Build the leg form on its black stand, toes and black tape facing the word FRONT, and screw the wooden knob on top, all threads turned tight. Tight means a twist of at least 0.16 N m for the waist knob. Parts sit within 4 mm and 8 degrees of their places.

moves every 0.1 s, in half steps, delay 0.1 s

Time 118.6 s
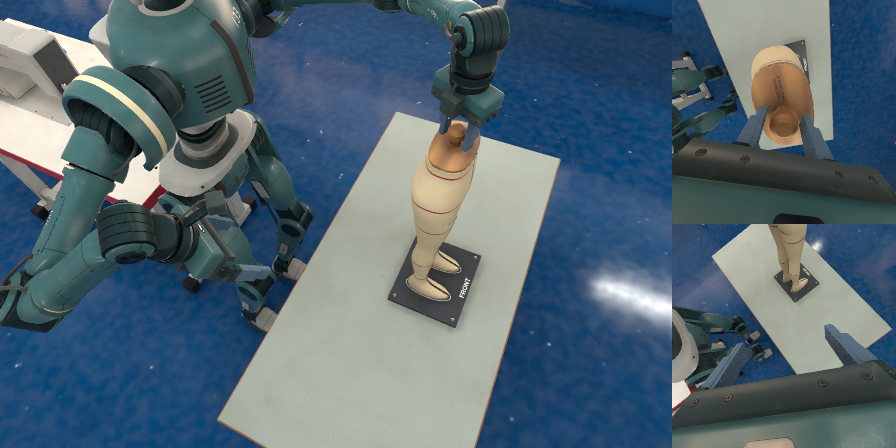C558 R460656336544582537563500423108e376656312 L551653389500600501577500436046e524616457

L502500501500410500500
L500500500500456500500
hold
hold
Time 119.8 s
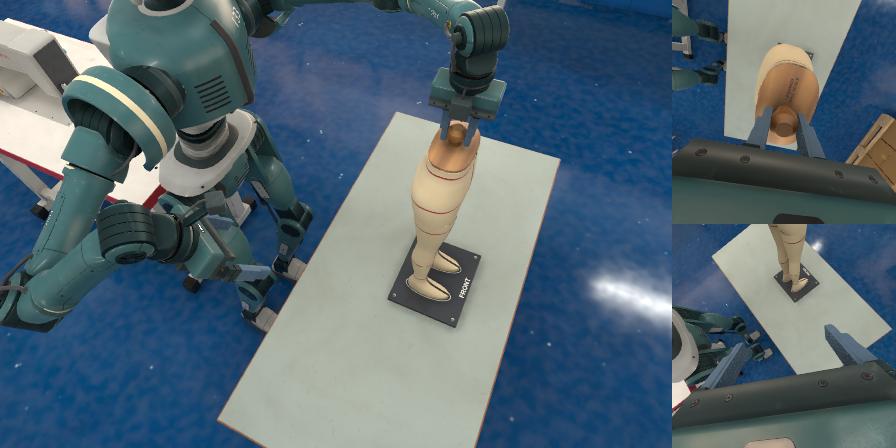C558 R460656336544582537563500423108e376656312 L551653389500600501582500443032e524616457

L500500500500614500500
L500500500500612500500
L500500500500614500500
L500500500500614500500
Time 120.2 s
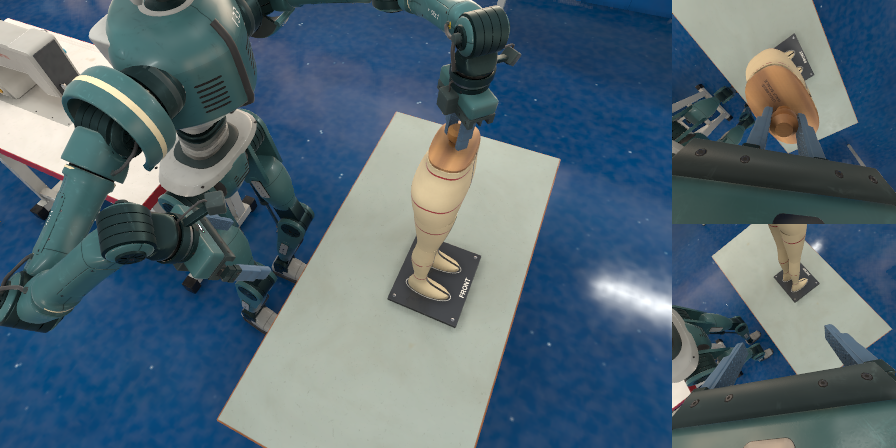C558 R460656336544582537563500423108e376656312 L551653389500600501514501401032e524616457

L500500500500614500500
L500500500500614500500
L500500500500616500500
L500500500500616500500
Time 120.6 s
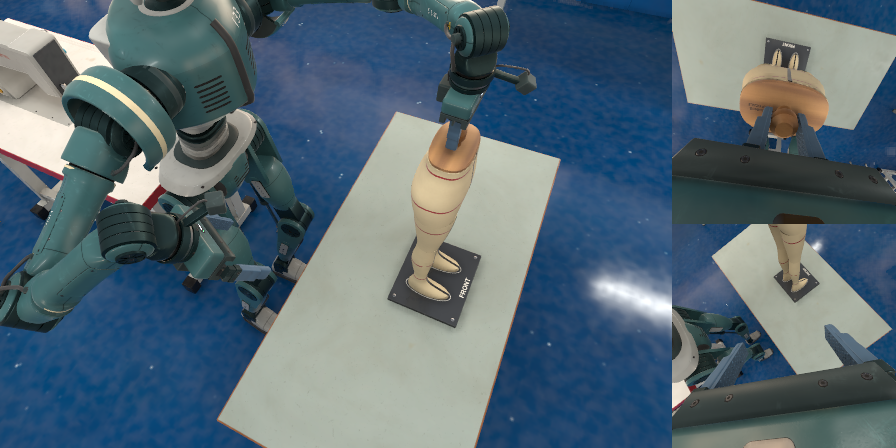C558 R460656336544582537563500423108e376656312 L551653389500600501435501424032e524616457

L500500500499614502500
L500500500500612503500
L500500500500614500500
L500500500500614500500
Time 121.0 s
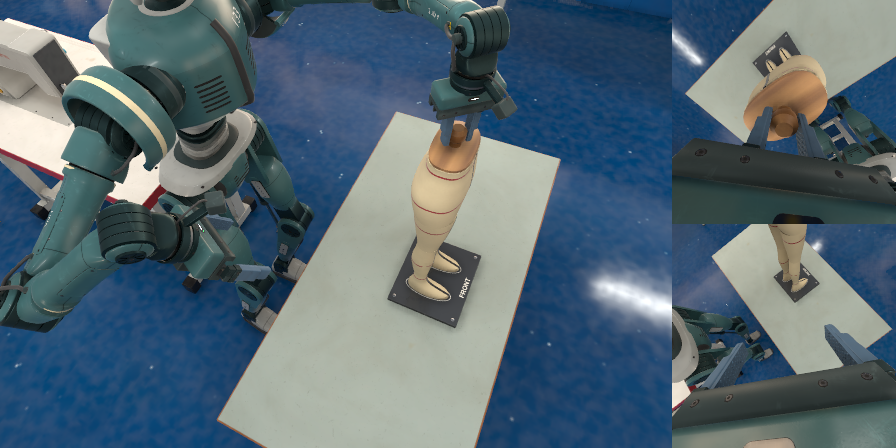C558 R460656336544582537563500423108e376656312 L551653389500600501400500497032e524616457

L500500500500614500500
L500500500500614500500
L500500500499616502500
L500500500500614503500
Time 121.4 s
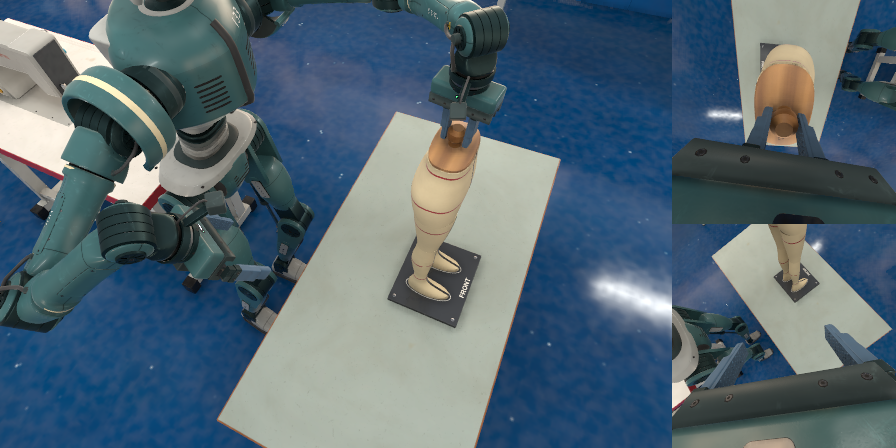C558 R460656336544582537563500423108e376656312 L551653389500600501431500572032e524617457

L500500500500614500500
L499500502500616500500
L500500500500612500500
L500500500500614500500
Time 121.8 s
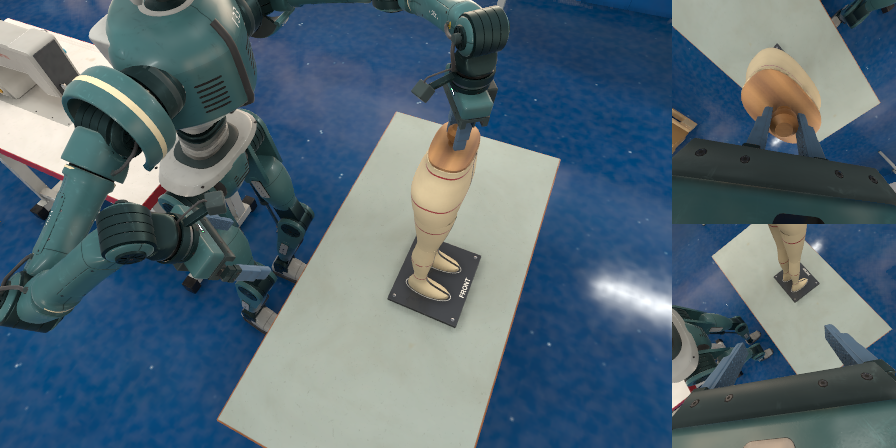C558 R460656336544582537563500423108e376656312 L551653389500600500507500600032e524617457

L500500500502608501514
L500500500500568500500
L500500500500526500500
hold
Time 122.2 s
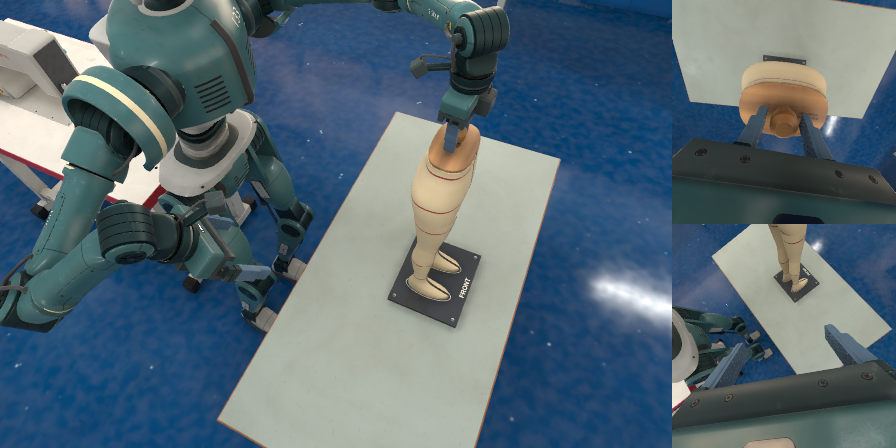C558 R460656336544582537563500423108e376656312 L551653389500600501555499583046e524617457

L500500500500492500500
L498500499500454500500
L500500500500412500500
L500500500500388500500
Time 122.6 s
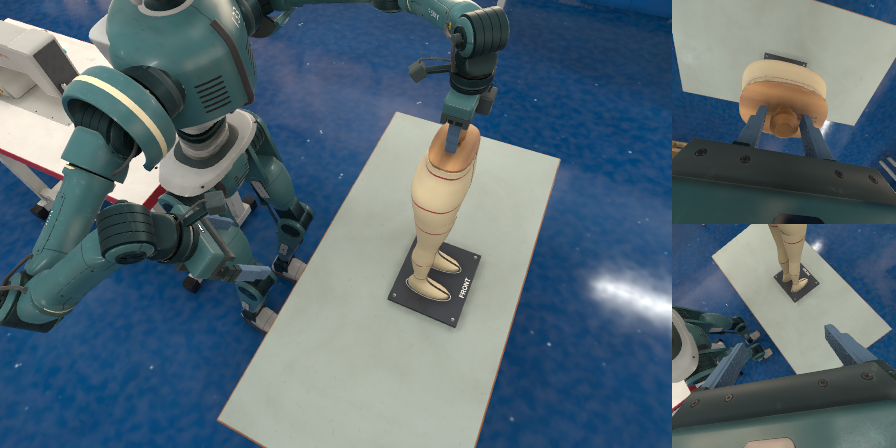C558 R460656336544582537563500423108e376656312 L551653389500600501525499597046e524617457

L500500500500386500500
L500500500500386500500
L500500500500386500500
L500500500500386500500
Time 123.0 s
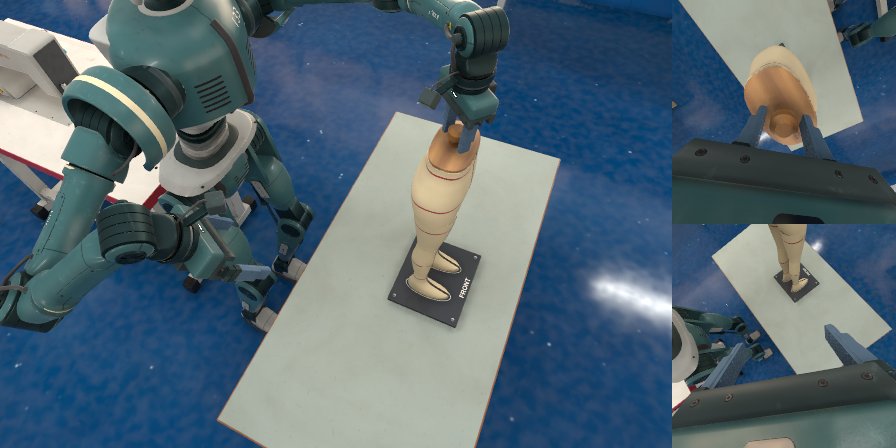C558 R460656336544582537563500423108e376656312 L551653389500600501445499583046e524616457

L500500500501386498500
L500500500501386498500
L500500500500388500500
L500500500500386500500
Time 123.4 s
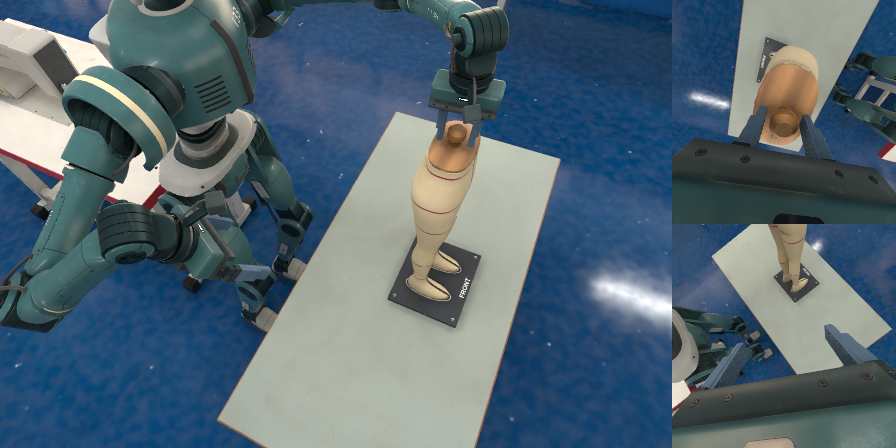C558 R460656336544582537563500423108e376656312 L551653389500600501401500516046e524616457

L500500500500386500500
L500500500500386500500
L500500500500386500500
L500500500500386500500e501506498
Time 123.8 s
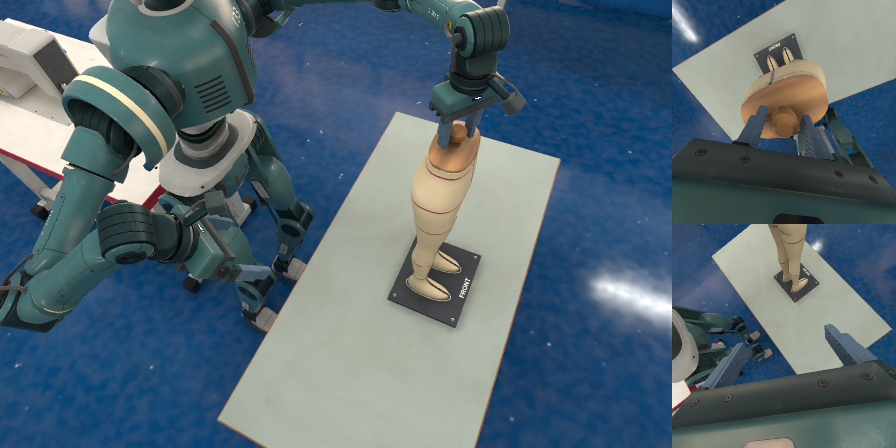C558 R460656336544582537563500423108e376656312 L551653389500600501422500437046e524616457

L500500500500386500500
L500500500501388498500
L500500500501388498500
L500500500500388500500
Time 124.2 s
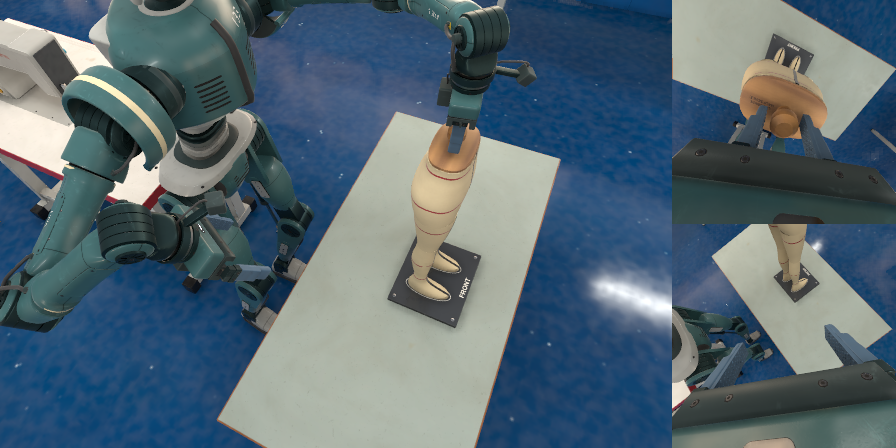C558 R460656336544582537563500423108e376656312 L551653389500600501494501400046e524617457

L500500500500386500500
L500500500500384500500
L500500500500386500500
L500500500500386500500
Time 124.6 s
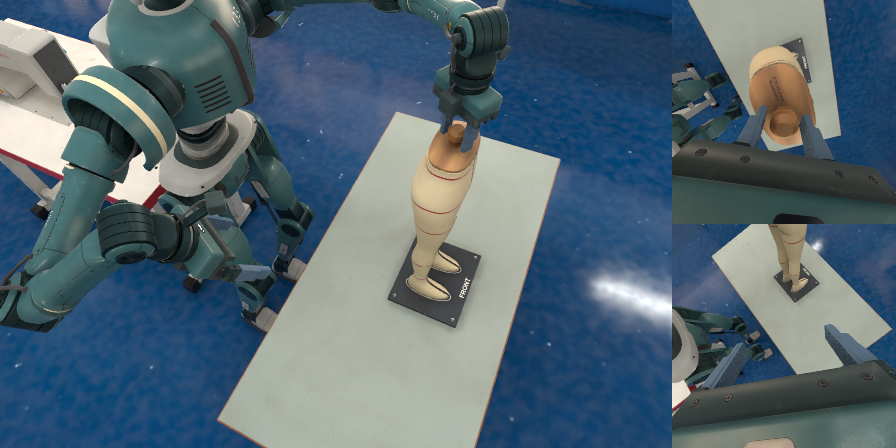C558 R460656336544582537563500423108e376656312 L551653389500600501571500429046e524617457

L500500500500394500500
L500500500500432500500
hold
hold
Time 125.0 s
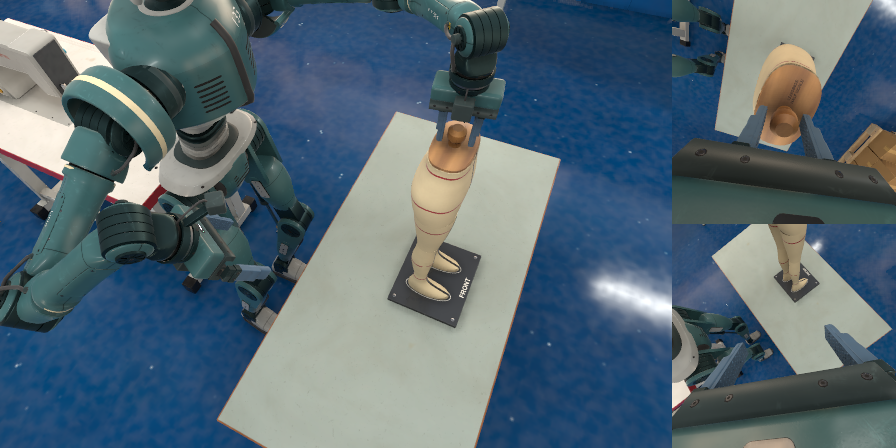C558 R460656336544582537563500423108e376656312 L551653389500600501596500473046e524616457

L500500500500500500460
L500500500500500500460
L500500500500500500460
L500500500500500500464
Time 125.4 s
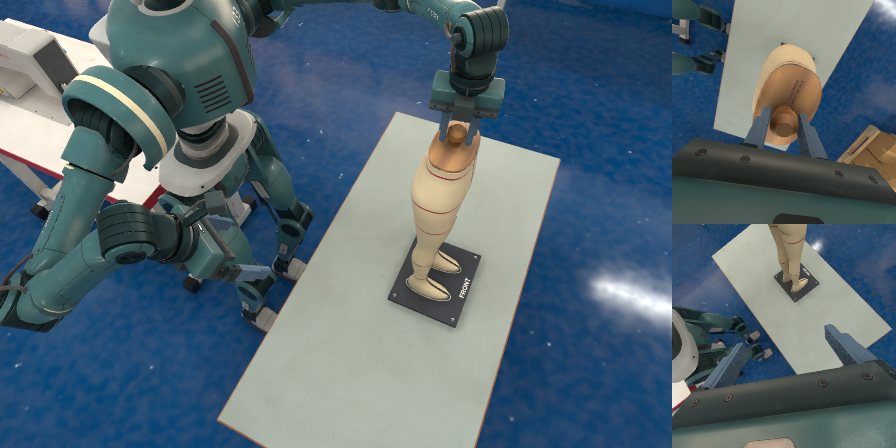C558 R460656336544582537563500423108e376656312 L551653389500600501596500473033e524616457

hold
hold
L500500500500508500500
L500500500500546500500
L500500500500588500500
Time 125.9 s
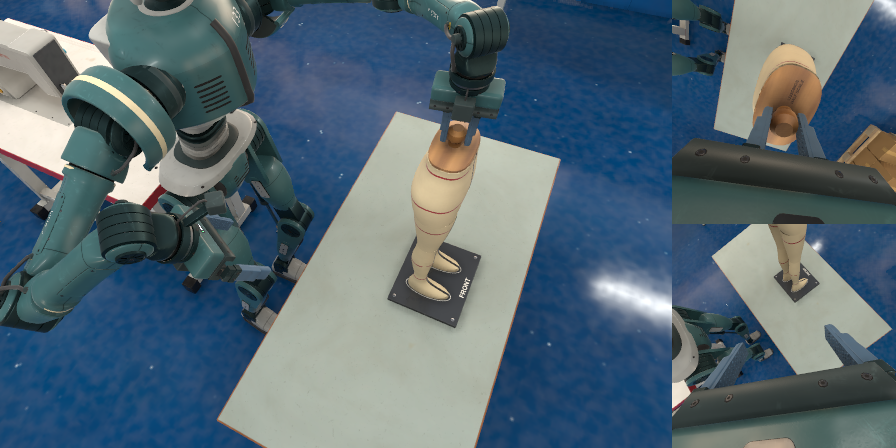C558 R460656336544582537563500423108e376656312 L551653389500600501594500467033e524616457

L500500500500608500500
L500500500500612500500
L500500500500616500500
L500500500500614500500
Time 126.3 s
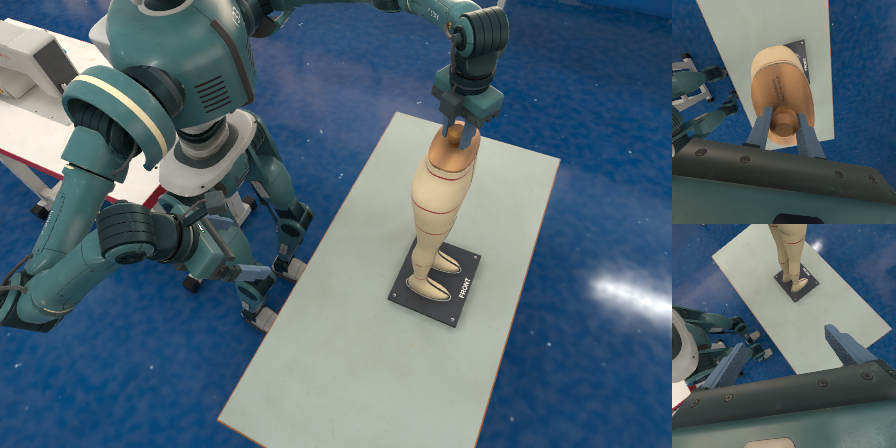C558 R460656336544582537563500423108e376656312 L551653389500600501543501410033e524616457

L500500500500612500500
L500500500500614500500
L500500500500612500500
L500500500500612500500
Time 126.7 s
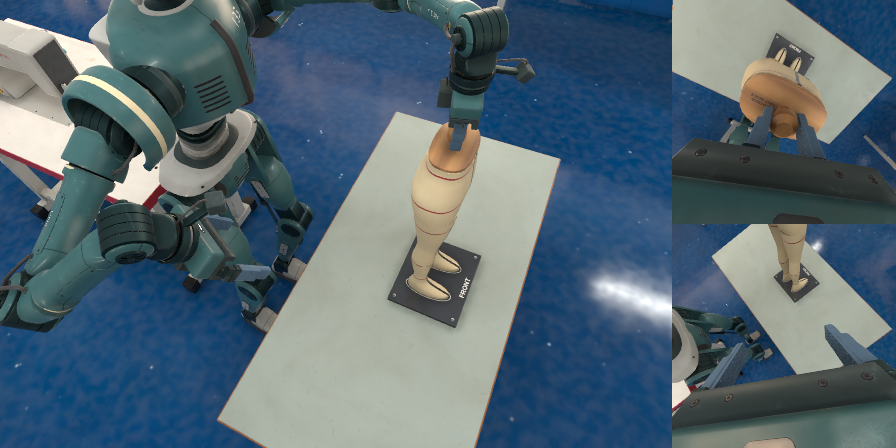C558 R460656336544582537563500423108e376656312 L551654389500600501463501407033e524616457

L500500500502614501500
L500500500502614501500
L500500500499614502500
L500500500499616502500
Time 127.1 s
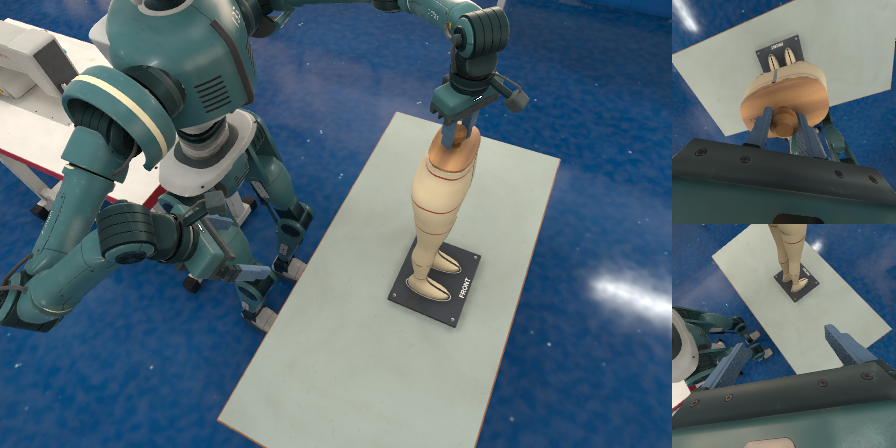C558 R460656336544582537563500423108e376656312 L551654389500600501406500465033e524617457

L500500500500612500500
L500500500500612500500
L500500500499614502500
L500500500499612502500
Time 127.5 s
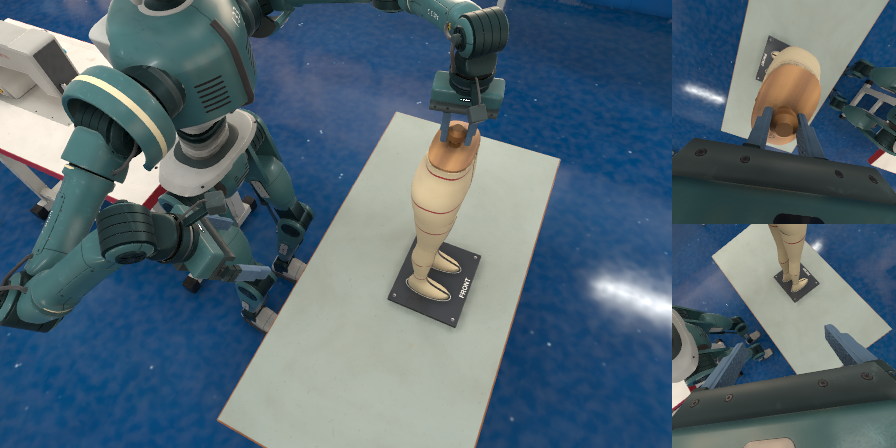C558 R460656336544582537563500423108e376656312 L551654389500600501411500546033e524617457

L500500500500614500500
L500500500500612500500
L500500500500604500500
L500500500500592500500
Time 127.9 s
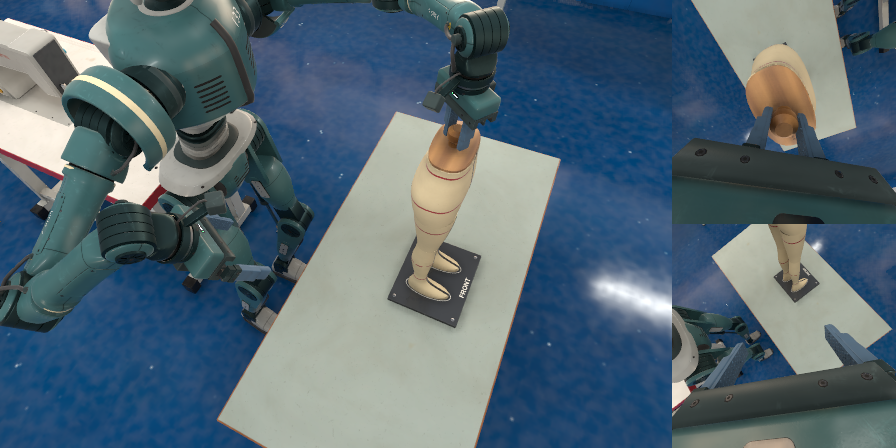C558 R460656336544582537563500423108e376656312 L551654389500600501473500596033e524617457

L500500500500580500500
L500500500500568500500
L500500500500554500500
L500500500500542500500
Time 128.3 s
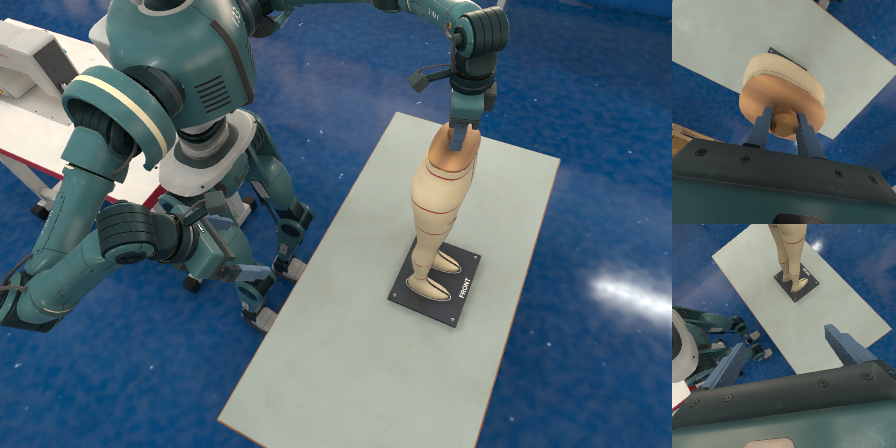C558 R460656336544582537563500423108e376656312 L551654389500600501527499596033e524617457

L500500500500526500500
hold
hold
L500500500500502500527
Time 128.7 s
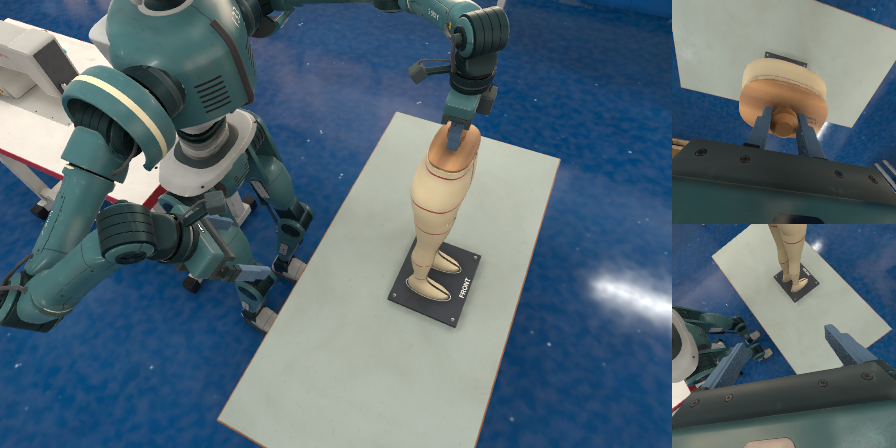C558 R460656336544582537563500423108e376656312 L551654389500600500541500591032e524617457

hold
hold
hold
hold
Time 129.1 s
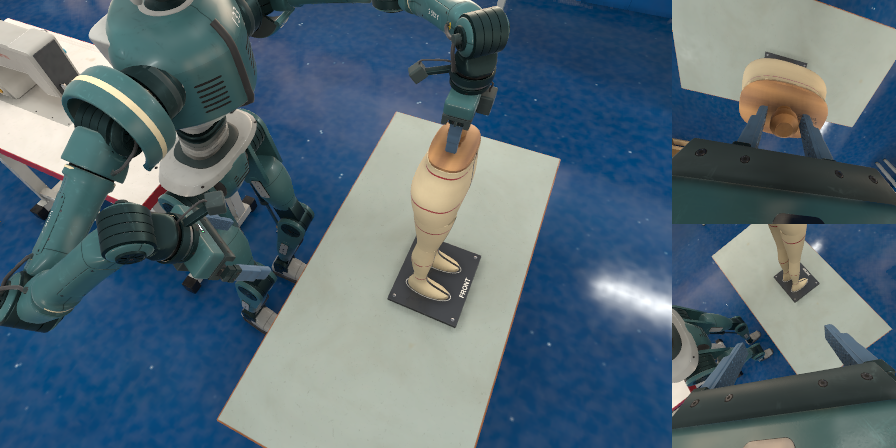C558 R460656336544582537563500423108e376656312 L551654389500600500541500591054e524617457

hold
L499496502
L499478502
L498458503
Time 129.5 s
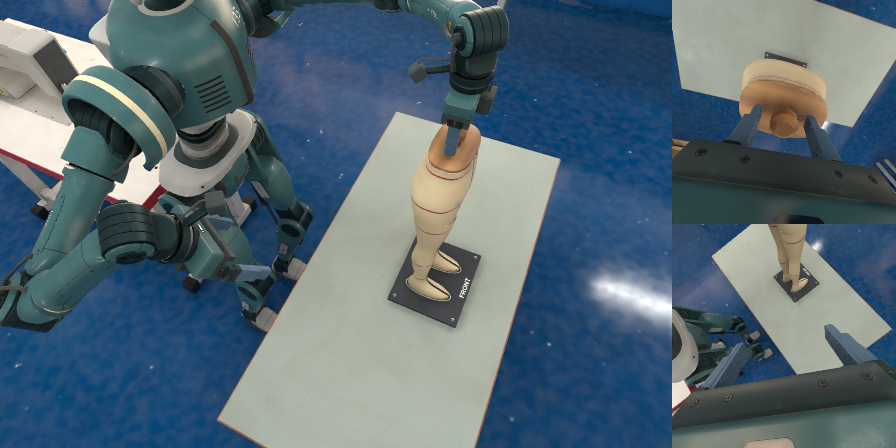C558 R460656336544582537563500423108e376656312 L551652390500600501541500591059e524616457

L491452518497500498500e503470520
L482462537495500494500e510464560
L471474566492500491500e518470603
L461486586488500489500e518486626
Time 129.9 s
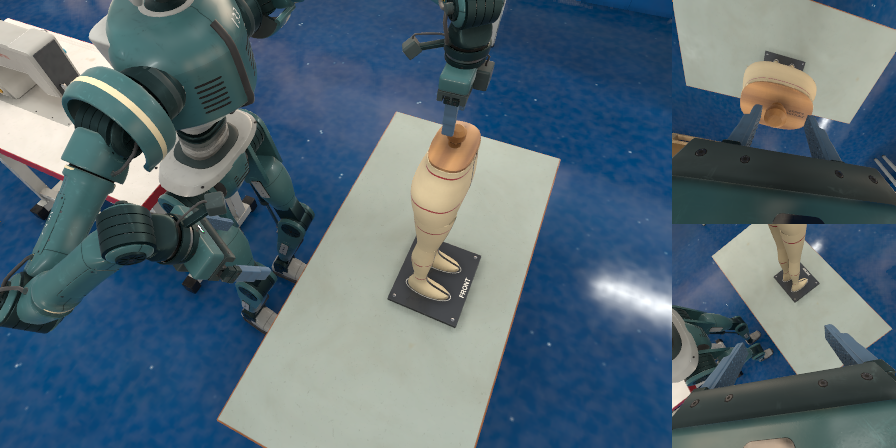C558 R460656336544582537563501423108e376656312 L547644397505600497541501591059e526609469

L456494595487500488500
L454498595487500488500
L457502588488500489500
L464502575490500490500
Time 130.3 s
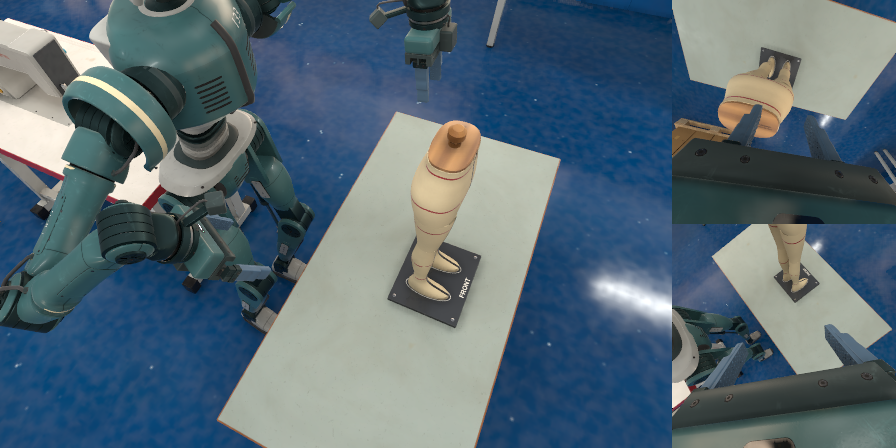C558 R460656336544582537563501423108e376656312 L538643417514598487542506591059e526611496

L474502558493500492500
L482502541494500495500
L489500522
hold
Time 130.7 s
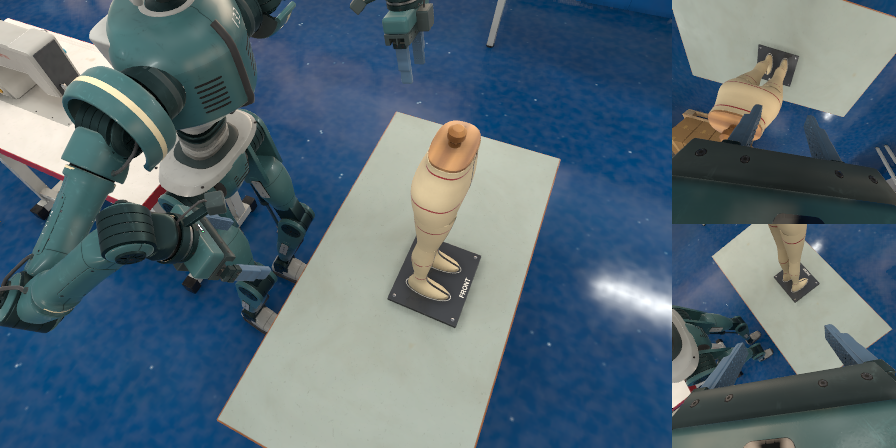C558 R460656336544582537563500423108e376656312 L533643426519597482542508590059e524613508

L500500500
hold
hold
hold
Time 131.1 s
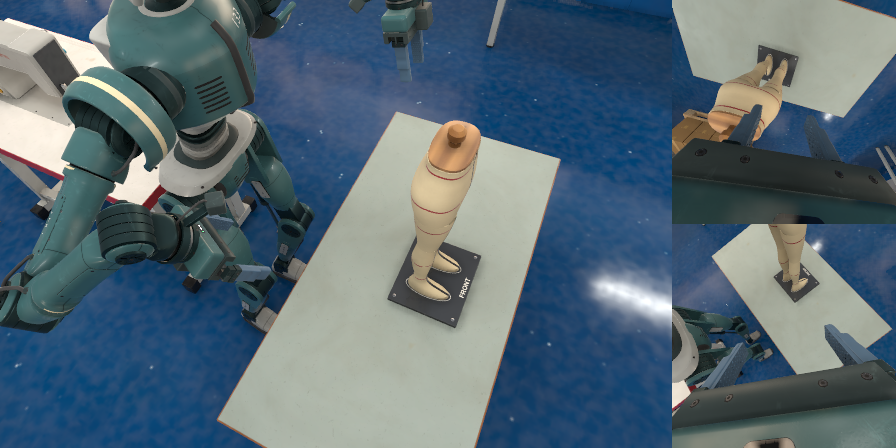C558 R460656336544582537563500423108e376656312 L533643426518597483542508590059e524613508

hold
hold
hold
hold
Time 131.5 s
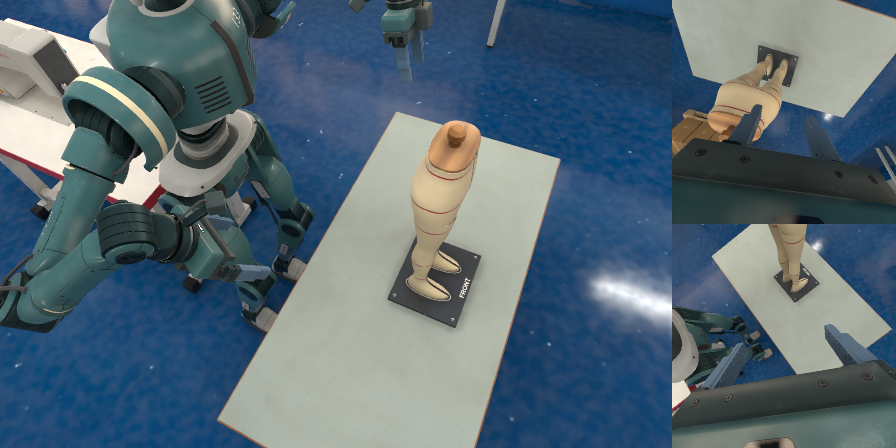C558 R460656336544582537563500423108e376656312 L533643426518597483542508590059e524613508

hold
hold
hold
hold
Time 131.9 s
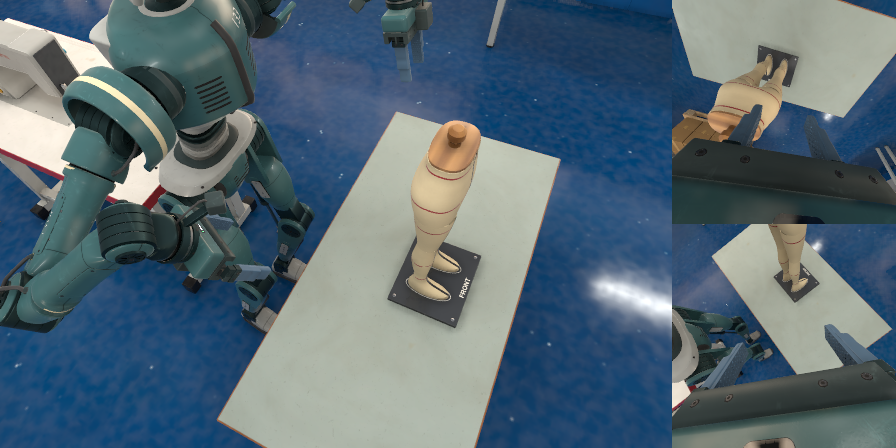C558 R460656336544582537563500423108e376656312 L533643426518597483542508590059e524613508

done
